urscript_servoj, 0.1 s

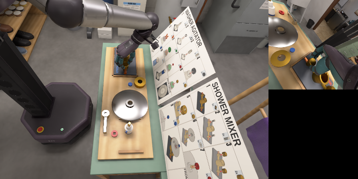R joints 27 111 77 53 83 -104 5, 536 -44 67, 0 -1 -100, -90 -43 1, 21, tips 9 27 124, 24 62 125, 6 65 125, -10 43 56, -22 42 51. Torso joints 899. Base. Camera 506 -571 668, 10 53 -84, 100 -4 9
servoj([0.4632, 1.9357, 1.3418, 0.9230, 1.4548, -1.8235, 0.0928])
rq_move(198)
set_thumb([0.009, 0.027, 0.124])
set_index([0.024, 0.062, 0.125])
set_middle([0.006, 0.065, 0.125])
set_ring([-0.010, 0.043, 0.056])
set_little([-0.022, 0.042, 0.051])
set_torso([0.899])
set_base([0.000, 0.000, 0.0000])

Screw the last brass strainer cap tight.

servoj([0.4672, 1.9361, 1.3438, 0.9274, 1.4562, -1.8223, 0.0960])
rq_move(238)
set_thumb([0.022, 0.053, 0.115])
set_index([0.022, 0.052, 0.122])
set_middle([0.006, 0.052, 0.120])
set_base([0.000, 0.000, 0.0001])
